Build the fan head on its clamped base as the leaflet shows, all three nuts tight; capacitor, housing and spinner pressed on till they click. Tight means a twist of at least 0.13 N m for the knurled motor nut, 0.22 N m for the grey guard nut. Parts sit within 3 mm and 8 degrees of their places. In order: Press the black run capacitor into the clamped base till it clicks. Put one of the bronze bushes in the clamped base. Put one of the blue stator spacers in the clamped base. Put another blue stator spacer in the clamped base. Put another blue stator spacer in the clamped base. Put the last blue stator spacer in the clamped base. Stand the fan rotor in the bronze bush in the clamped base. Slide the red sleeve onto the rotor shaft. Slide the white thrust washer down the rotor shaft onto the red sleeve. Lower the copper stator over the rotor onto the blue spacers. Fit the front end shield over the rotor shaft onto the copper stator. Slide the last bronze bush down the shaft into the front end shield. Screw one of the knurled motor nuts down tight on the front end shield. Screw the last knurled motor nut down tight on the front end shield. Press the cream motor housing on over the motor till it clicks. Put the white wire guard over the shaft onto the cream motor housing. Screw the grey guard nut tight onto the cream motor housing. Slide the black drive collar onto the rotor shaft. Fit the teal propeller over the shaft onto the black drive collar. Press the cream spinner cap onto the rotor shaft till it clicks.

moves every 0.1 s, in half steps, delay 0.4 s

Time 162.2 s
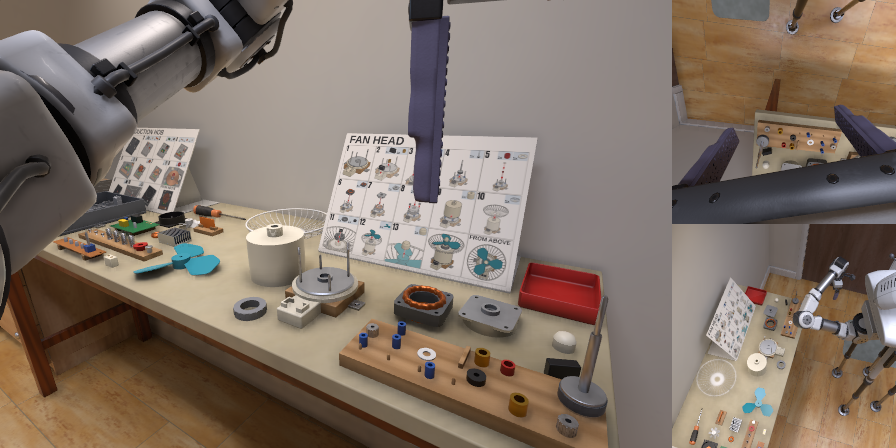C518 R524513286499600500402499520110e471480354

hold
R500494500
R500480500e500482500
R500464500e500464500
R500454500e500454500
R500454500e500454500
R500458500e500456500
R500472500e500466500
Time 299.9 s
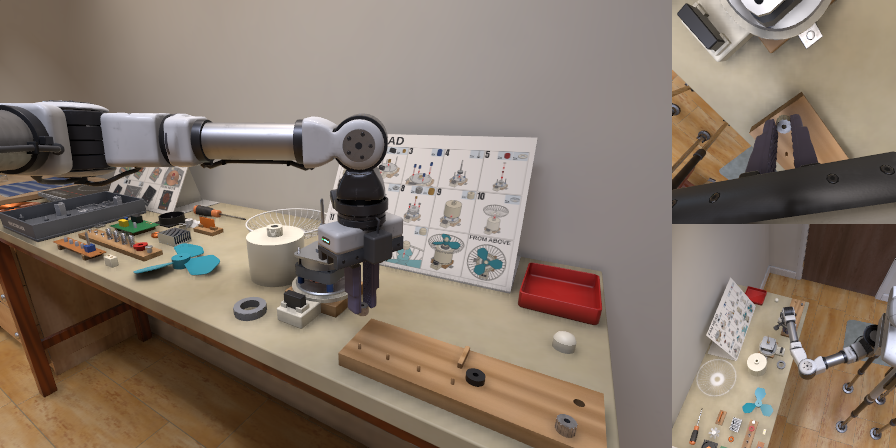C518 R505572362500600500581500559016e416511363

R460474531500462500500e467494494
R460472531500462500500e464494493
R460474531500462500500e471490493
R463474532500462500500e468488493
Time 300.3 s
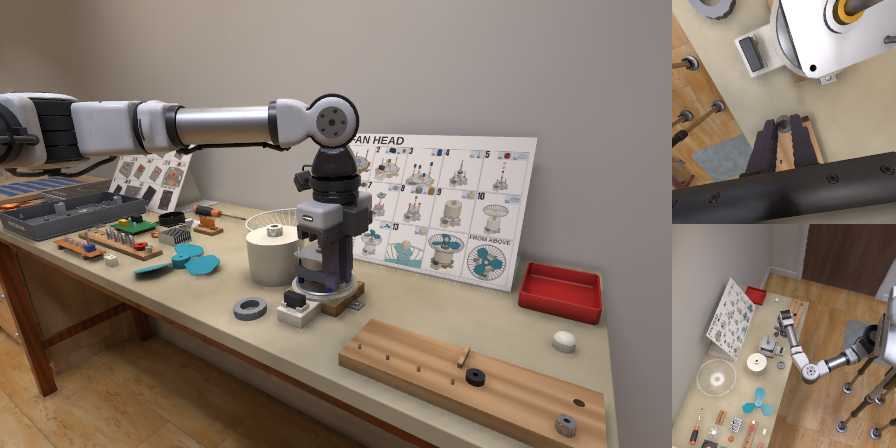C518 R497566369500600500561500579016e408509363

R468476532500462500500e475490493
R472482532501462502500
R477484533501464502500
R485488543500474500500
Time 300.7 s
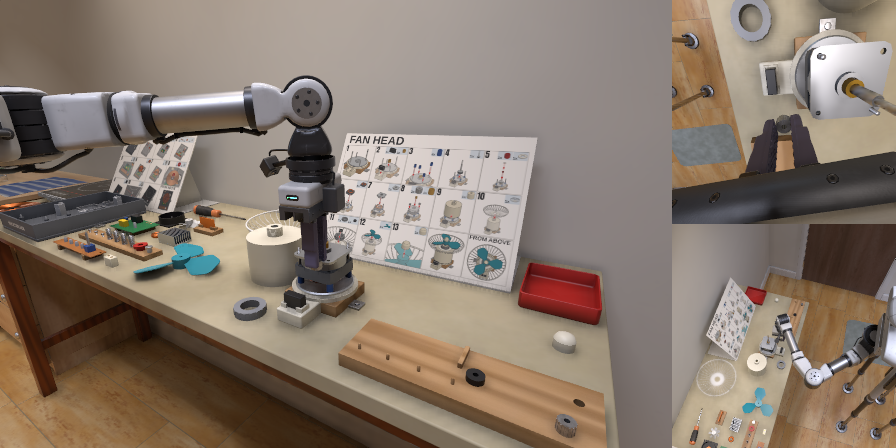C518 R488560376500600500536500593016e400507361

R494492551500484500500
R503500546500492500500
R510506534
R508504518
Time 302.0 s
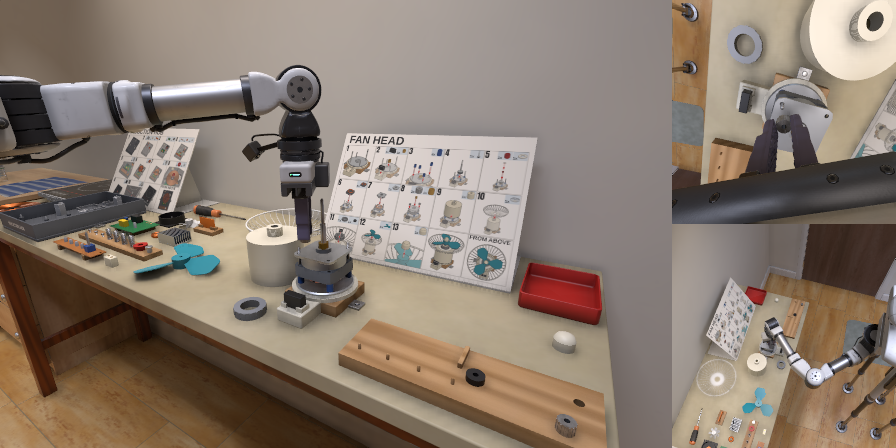C518 R484556392500600500505500600016e399504361

R497510499
R500510500
R500510500
hold
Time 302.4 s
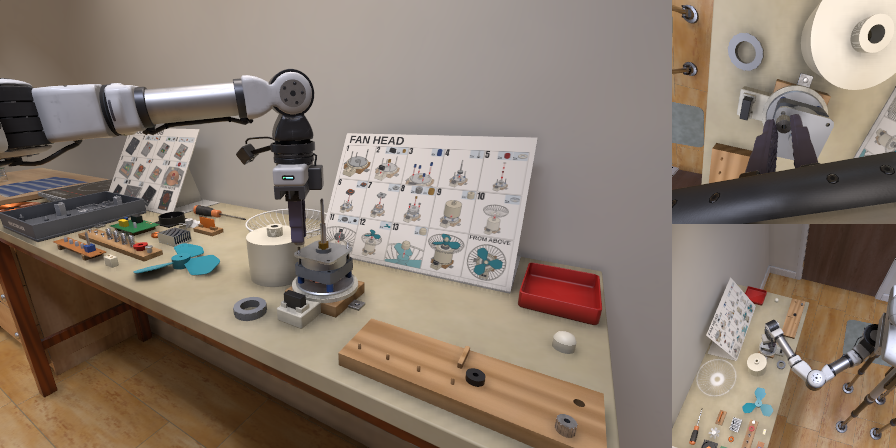C518 R481557392500600500505500600016e397505360

R500502500
hold
hold
R500508500
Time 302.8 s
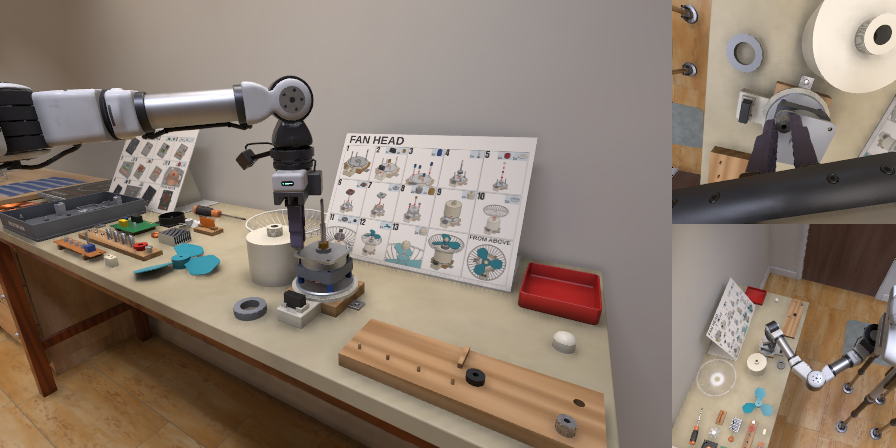C518 R481559392500600500505500600016e397506360

R500514500
hold
R500504500
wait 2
R500504500500546500500
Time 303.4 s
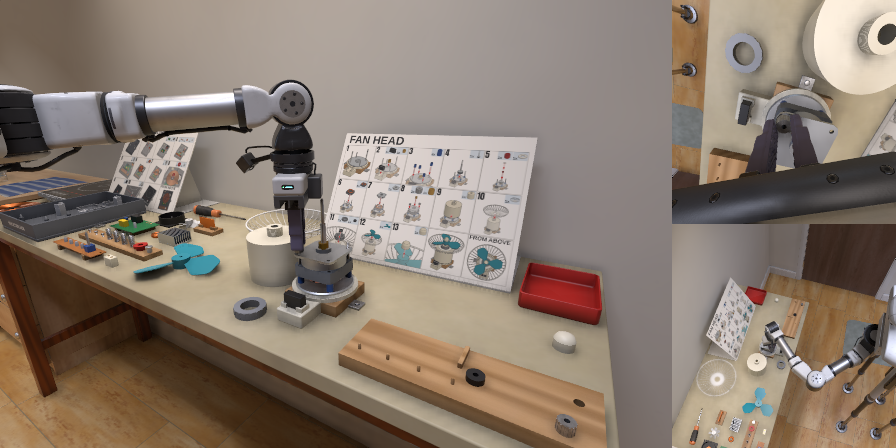C518 R481561392500600500505500600016e397506360

R500504500500592500500
R500504500500610500500
R500504500501612502500
R500504500501612502500
R500504500500614500500e500502500
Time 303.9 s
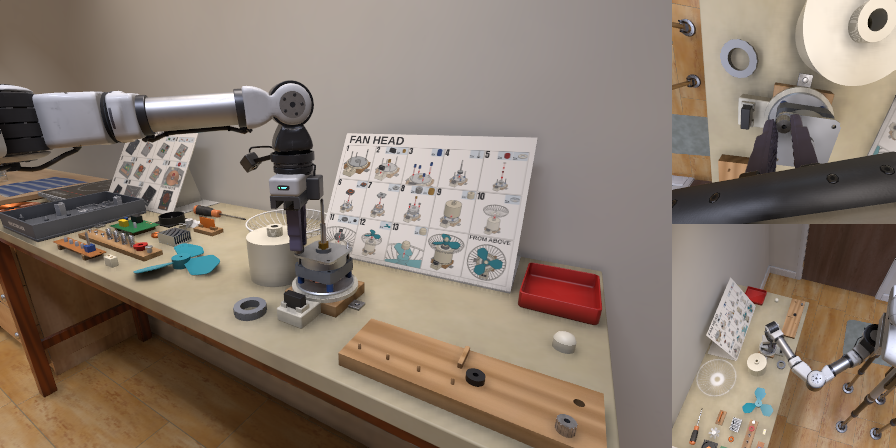C518 R481561392500600500527500596016e397506360

R500504500500614500500
R500504500501612502500
R499504498501612502500
R499504498499614503500e503502501
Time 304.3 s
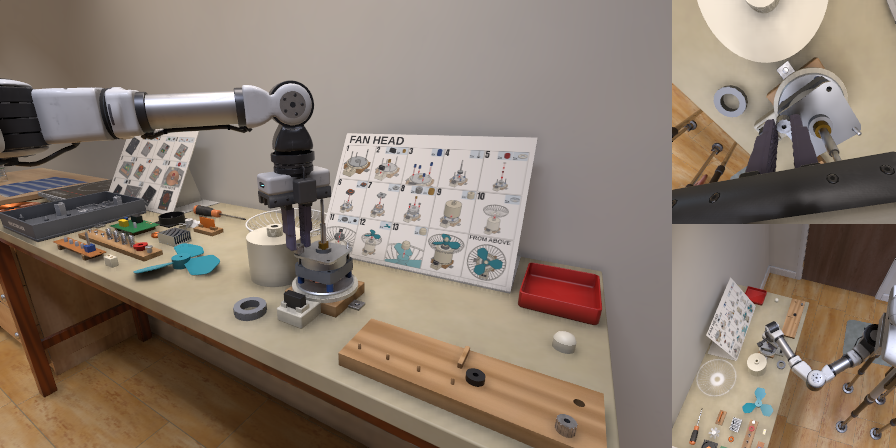C518 R481561392500600500588500547016e397505360

R499504498499614503500
R499504498498612501500
R500504500500612500500
R499504498501614502500
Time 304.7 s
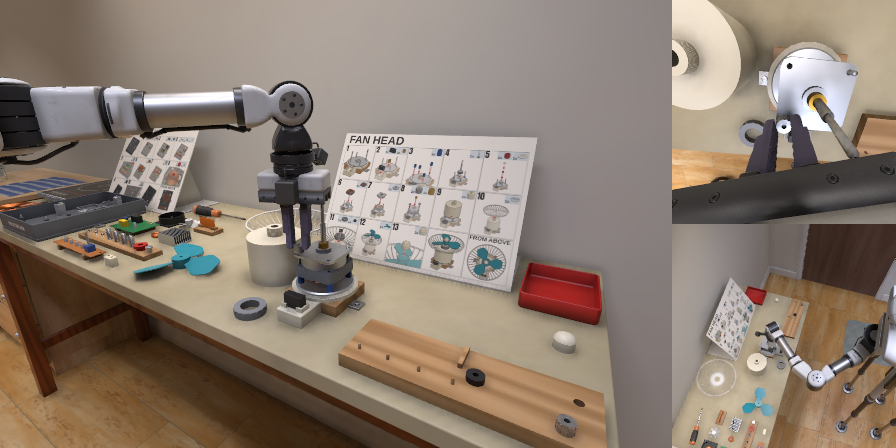C518 R481561392500600501594500467016e396504360

R500504500501614502500
R499504498501612502500e500502500
R500504500501612502500
R500504500501614502500
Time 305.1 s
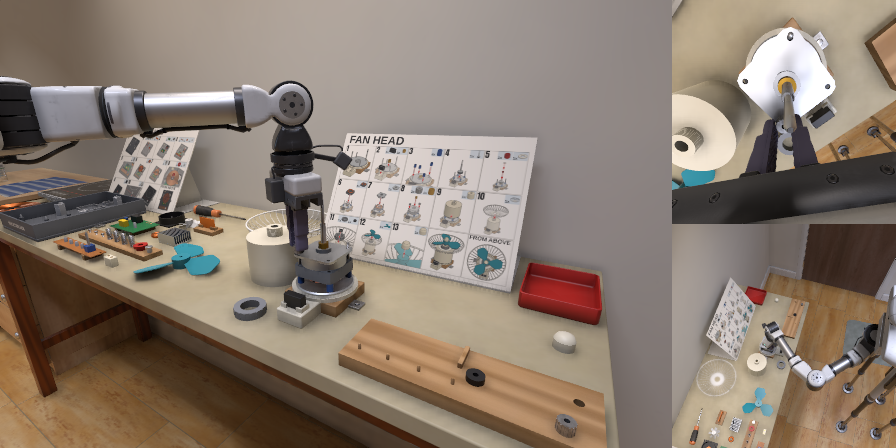C518 R481561392501600500540500408016e396504360

R500504500501614502500
R500504500499614503500
R498504501498612501500e503506501
R500504500498612501500
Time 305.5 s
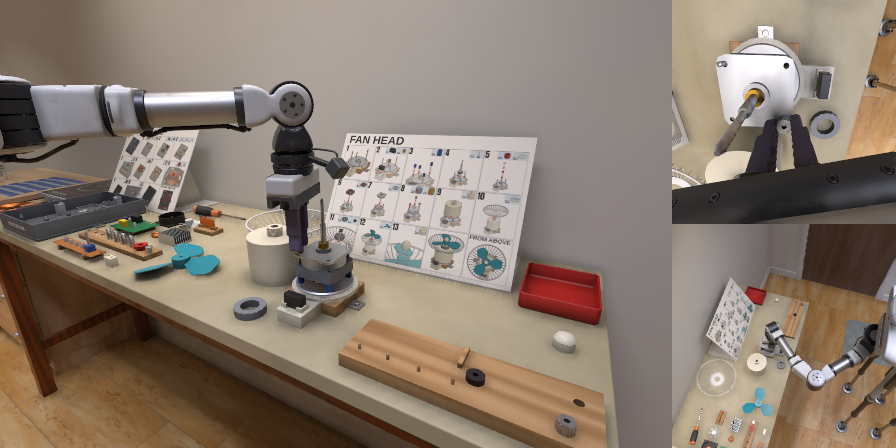C518 R481561392500600500460500408016e397503360

R500504500500612500500
R500504500501614502500
R500504500501614502500
R500504500501614502500
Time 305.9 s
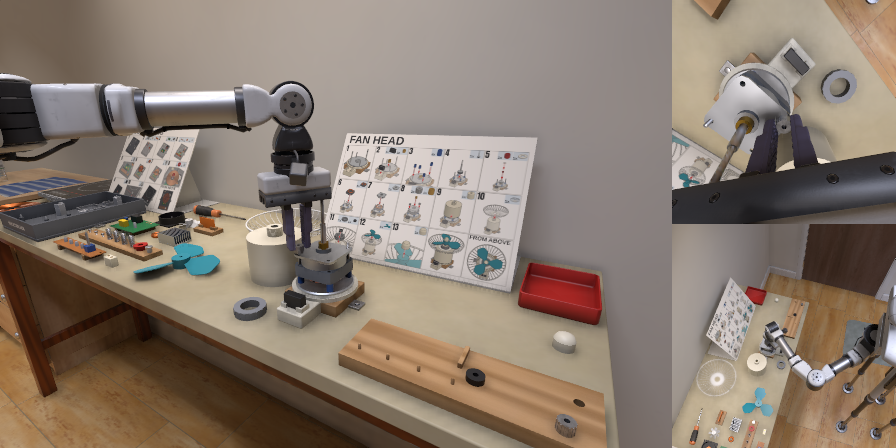C518 R481561392500600500406500467016e397503360

R500504500500612500500e500502500
R500502500500604500510
R500500500501568502500
R500498500500520500500
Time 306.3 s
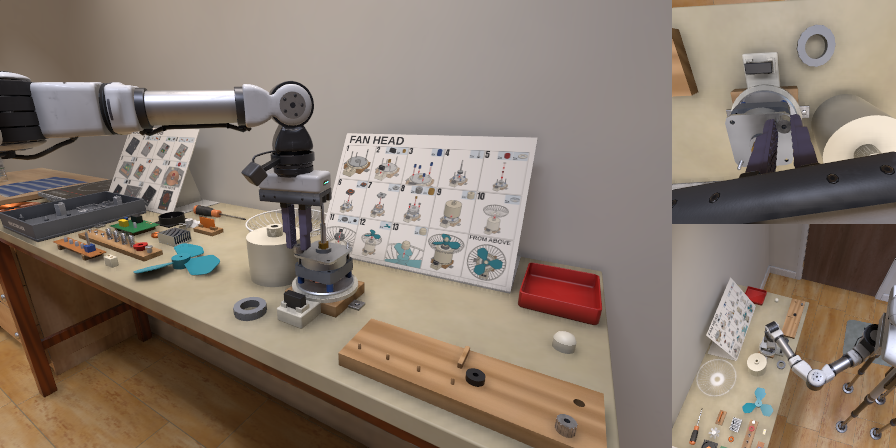C518 R481561392500600500412500547016e397502360

R500498500500462500500
R500500500500418500500
R500500500500398500500
R500500500500394500500
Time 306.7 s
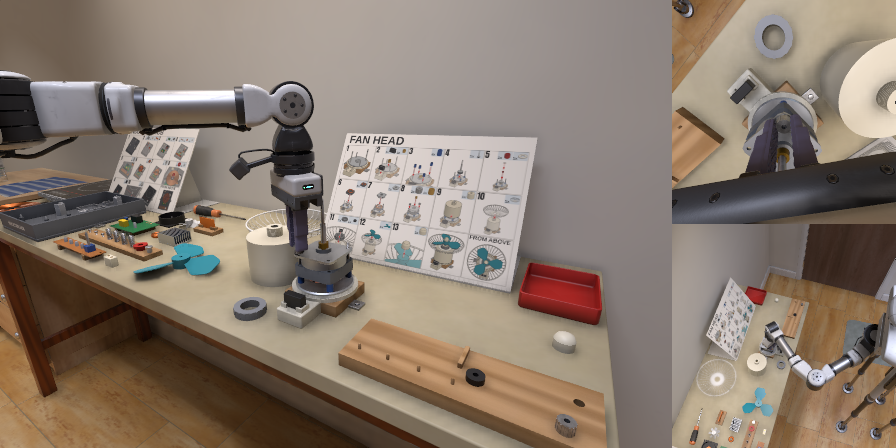C518 R481561392500600500453500588023e397502360

R500500500500394500500
R500500500500394500500
R500500500499394498500
R500500500501394497500
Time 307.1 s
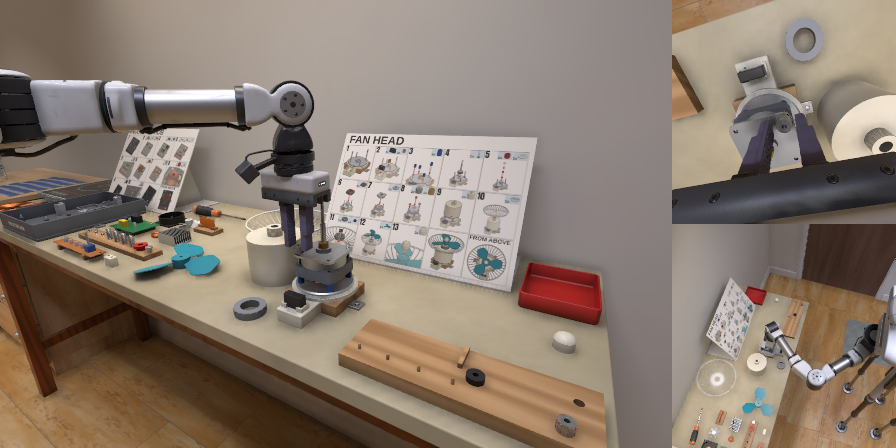C518 R481561392500600500412500548026e397502360

R500500500502394499500
R500500500500394500500
R500500500500394500500
R500500500499394498500
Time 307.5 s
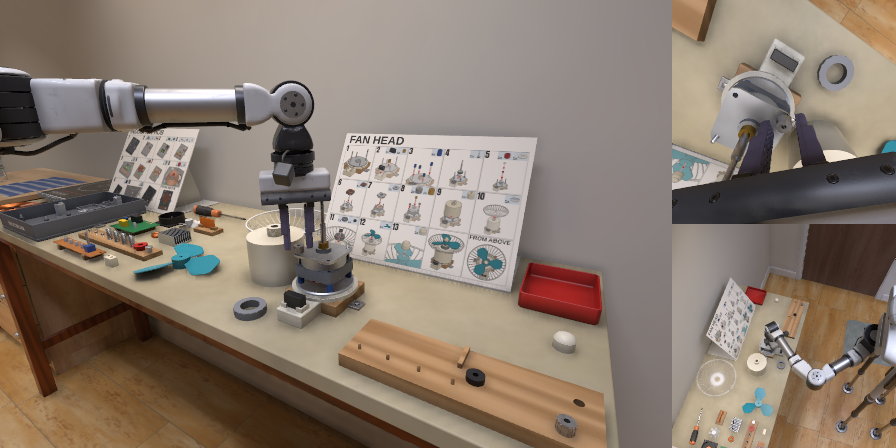C518 R481561392500600500404500472026e397501360

R500500500499394498500
R500500500500394500500
R500500500500394500500
R500500500500394500500
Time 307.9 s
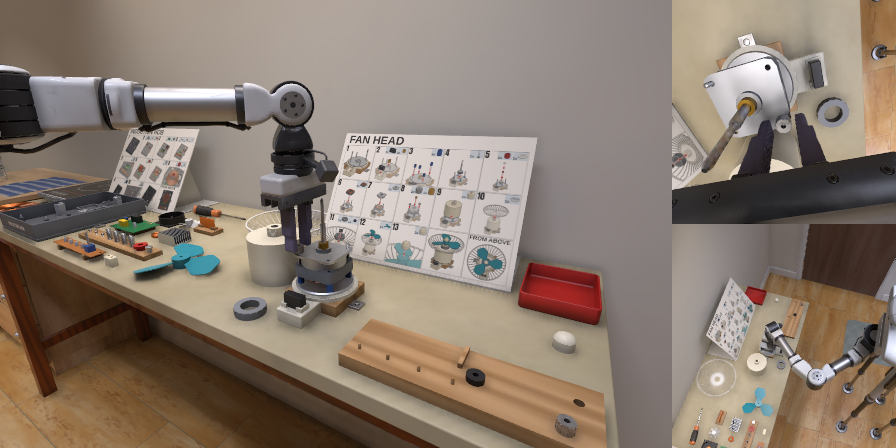C518 R481561392500600500452500412026e397500360

R500500500500394500500
R500500500500394500500
R500500500501394497500
R500500500501394497500
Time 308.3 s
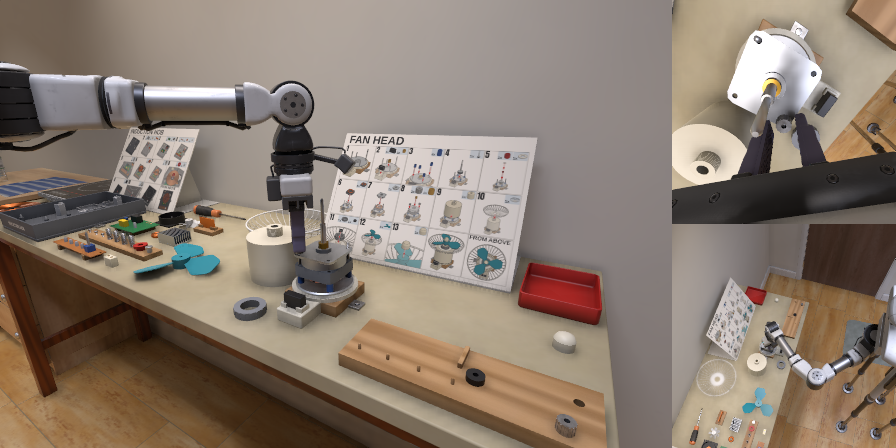C518 R481561392500600500528500404026e397500360

R500500500500394500500
R500500500500396500500
R500500500500396500500
R500500500500394500500
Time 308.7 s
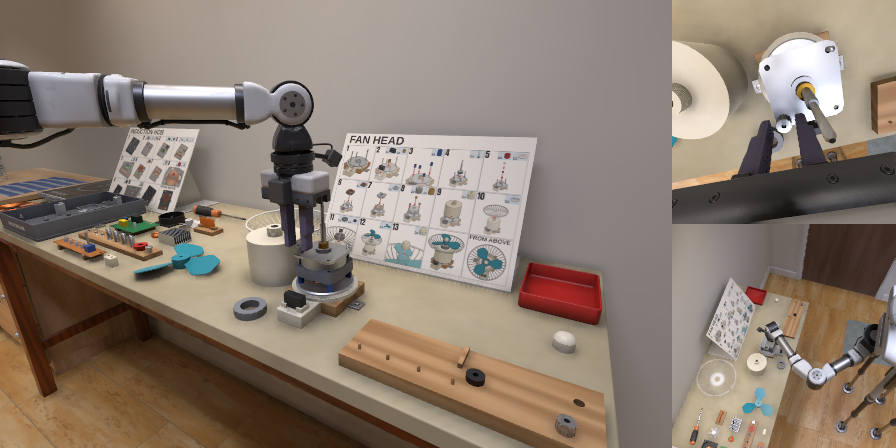C518 R481561392500600500587500451026e397499360

R500500500500394500500
R500500500499394498500
R500500500499394498500
R500500500500394500500
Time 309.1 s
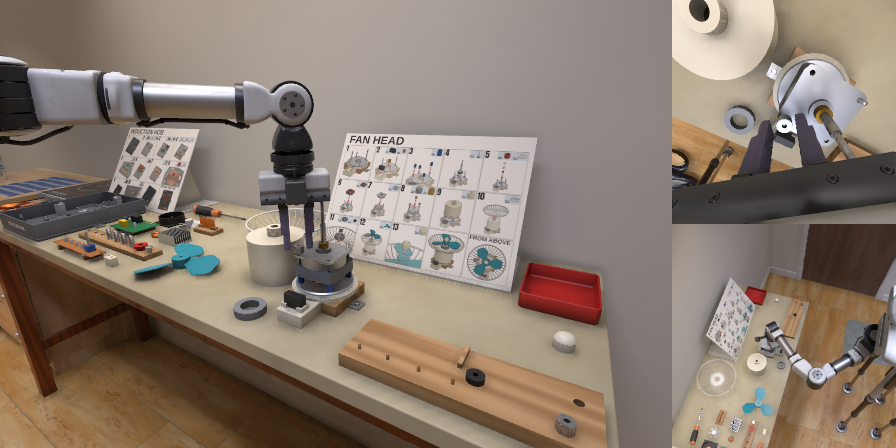C518 R481561392500600500596500526026e397498360

R500500500500394500500
R500500500500402500500
R500500500500438500500
R500500500500476500500
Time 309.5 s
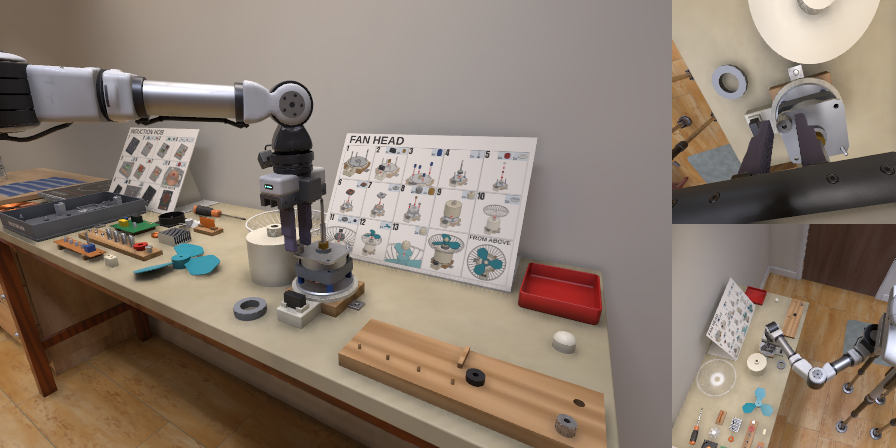C518 R481561392500600500550500587026e397497360

hold
R500500500500500500487
hold
hold
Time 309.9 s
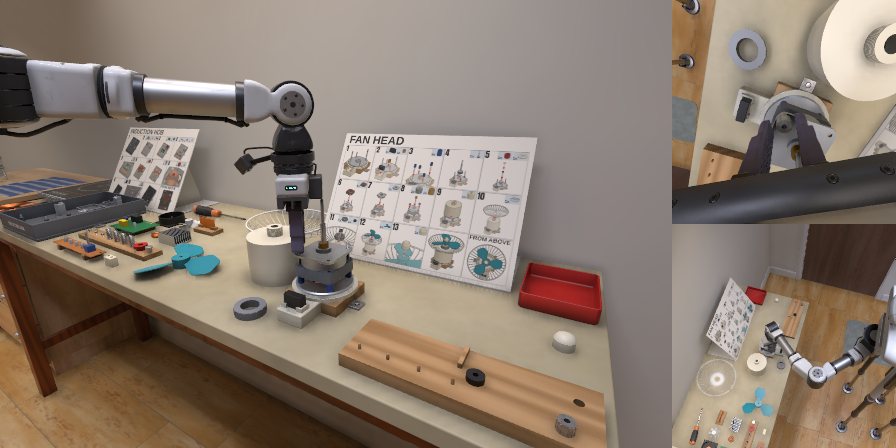C518 R481561392500600500495500600026e397495360

hold
hold
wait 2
R500500500500500500495
hold
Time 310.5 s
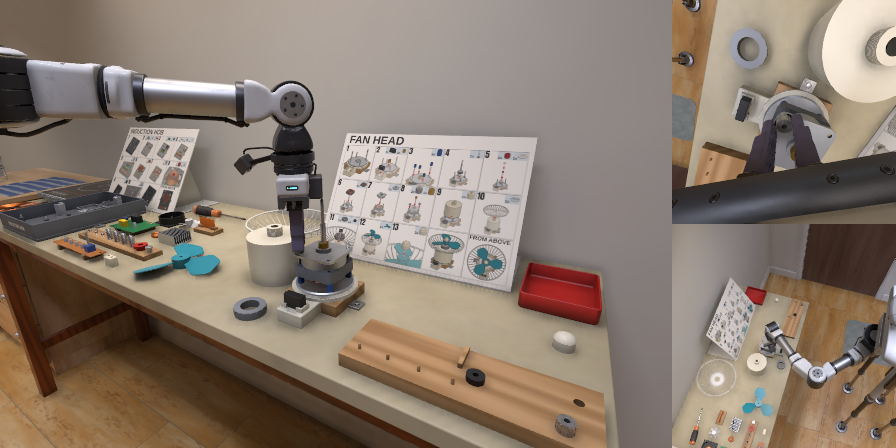C518 R481561392500600500494500600017e397495360

hold
R500500500500544500500
R500500500500588500500
R500500500500604500500
R500500500500604500500
R500500500500606500500
R500500500501606502500
